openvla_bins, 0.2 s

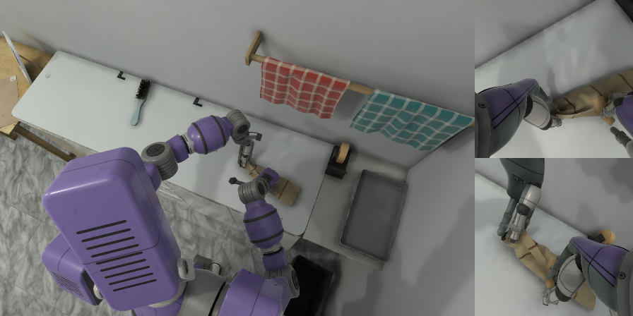R 107 100 1177, 5 40 92, 61 -74 29, 23, tips 10 4 125, 20 40 122, 4 43 123, -13 47 121. L 32 21 1200, -9 90 42, -34 36 -87, 0, tips 15 -36 126, 22 -49 125, 4 -49 126, -13 -47 122. Base. Camera 1965, -8 -36 -93

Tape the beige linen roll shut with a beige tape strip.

128 128 129 128 128 128 60 128 128 128 128 128 128 128 128 128 128 128 128 128 128 128 128 128 128 0 128 128 128 128 128 128 128 128 128 128 128 128 128 128 128
